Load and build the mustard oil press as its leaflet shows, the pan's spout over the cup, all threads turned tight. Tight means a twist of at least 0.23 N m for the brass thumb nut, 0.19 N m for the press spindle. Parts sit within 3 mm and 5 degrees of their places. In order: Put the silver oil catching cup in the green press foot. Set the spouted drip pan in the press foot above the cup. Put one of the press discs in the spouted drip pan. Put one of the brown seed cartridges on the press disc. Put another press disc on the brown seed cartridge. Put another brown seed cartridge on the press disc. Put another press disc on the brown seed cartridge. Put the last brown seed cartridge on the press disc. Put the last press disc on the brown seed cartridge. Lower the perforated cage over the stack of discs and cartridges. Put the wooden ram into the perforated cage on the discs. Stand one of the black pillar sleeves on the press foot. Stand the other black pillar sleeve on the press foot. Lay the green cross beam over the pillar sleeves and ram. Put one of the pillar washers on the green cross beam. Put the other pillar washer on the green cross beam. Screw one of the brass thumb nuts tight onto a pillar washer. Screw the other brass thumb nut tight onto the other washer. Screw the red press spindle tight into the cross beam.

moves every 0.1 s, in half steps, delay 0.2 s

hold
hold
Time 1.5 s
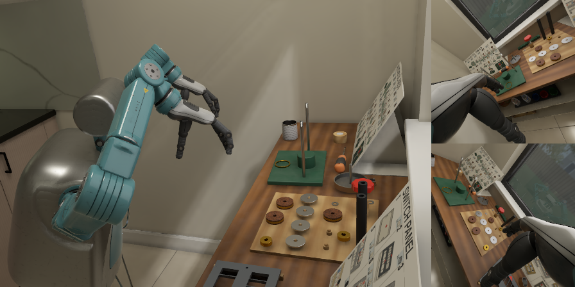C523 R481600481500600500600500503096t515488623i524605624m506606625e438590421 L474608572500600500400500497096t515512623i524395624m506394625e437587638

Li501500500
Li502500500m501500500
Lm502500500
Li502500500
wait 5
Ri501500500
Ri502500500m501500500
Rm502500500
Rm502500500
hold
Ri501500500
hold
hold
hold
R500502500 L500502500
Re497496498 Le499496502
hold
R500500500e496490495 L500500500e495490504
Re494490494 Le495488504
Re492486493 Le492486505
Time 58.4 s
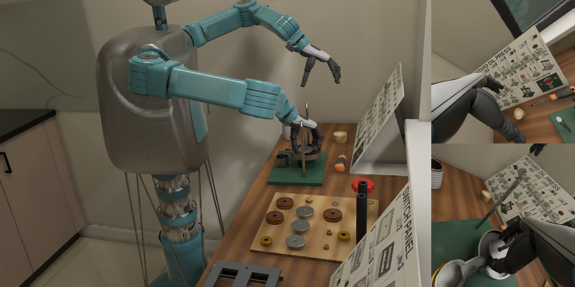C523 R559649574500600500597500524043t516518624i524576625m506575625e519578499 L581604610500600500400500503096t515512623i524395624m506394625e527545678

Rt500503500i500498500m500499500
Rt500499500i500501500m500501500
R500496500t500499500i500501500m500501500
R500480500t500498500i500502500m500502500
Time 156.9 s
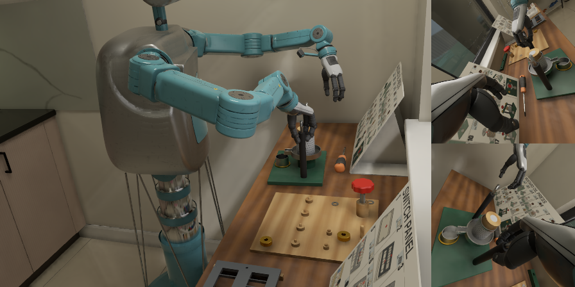C523 R553629554500600500586500551017t515530624i524562625m506561626e504576473 L592619615500600500478500597058t515490625i524417625m507417626e529577674

R500434500t500487500i500514500m500515500
R500432500t500483500i500517500m500518500
R501438498500504500500t500485500i500516500m500515500
R506458494502506501500
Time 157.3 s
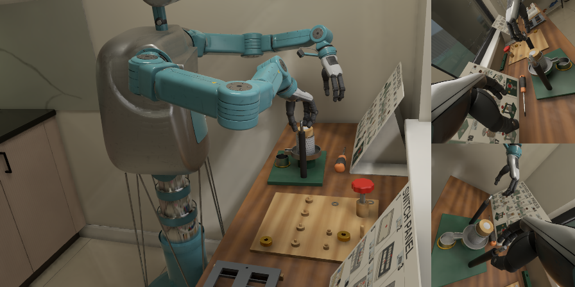C523 R553616554500600500586500551042t515518624i524575626m506576626e505570473 L592619615500600500478500597058t515490625i524417625m507417626e529577674

R512480491503508502500
R526508481504512500500e494500494
R537528473504516498500e492508493
R539536470507522497500
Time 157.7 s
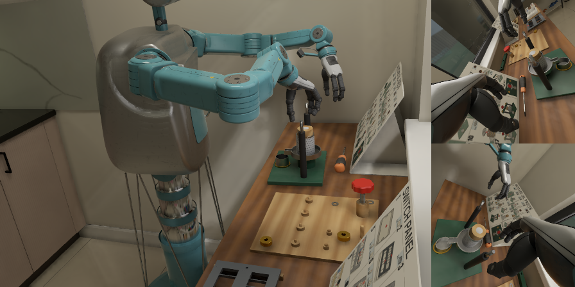C523 R556611552500600502589499545062t515508624i524585626m506585626e505567472 L592619615500600500478500597058t515490625i524417625m507417626e529577674

R539536470509530496500
R542540469509534496500
R543544468509534496500
R548550464510534495500
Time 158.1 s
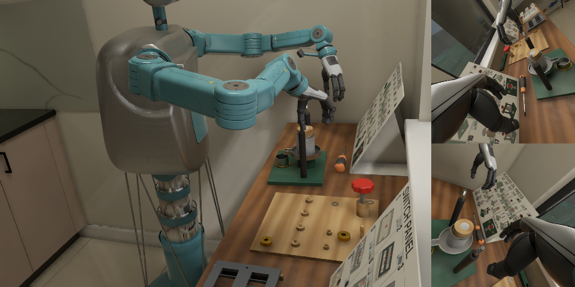C523 R564619546503600508596495527062t515508624i524585626m506585626e503572471 L592619615500600500478500597058t515490625i524417625m507417626e529577674

R553556459510534495500
R556560457510534495500
R558560458510534495500
R554558461510534495500
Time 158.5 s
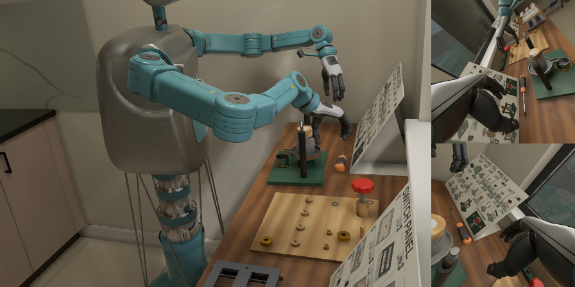C523 R575630538508599514600491503062t515508624i524585626m506585626e502580472 L592619615500600500478500597058t515490625i524417625m507417626e529577674

R550554465509534496500e505532522
R545548469510536495500e507528523
R538544472510536495500
R533540476510534495500
